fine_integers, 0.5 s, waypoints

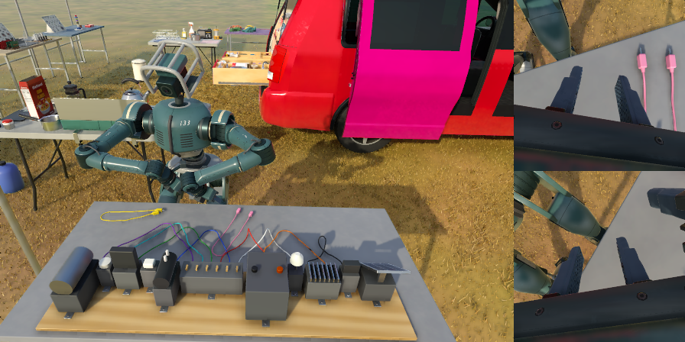R 262 112 96, -51 39 -77, 62 79 -1, 42. L 277 232 85, -60 22 -77, 35 94 0, 42. Base. Camera 1305 625 894, -84 -17 -52, -21 98 2
26152,11246,9553,-8087,-23267,-2817,4189,27665,23197,8471,-4331,-24097,-1588,4189,0,0,0

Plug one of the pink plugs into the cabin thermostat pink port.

26219,11342,9553,-8091,-23269,-2793,4189,27603,23288,8483,-4328,-24097,-1566,4189,2389,7083,1293
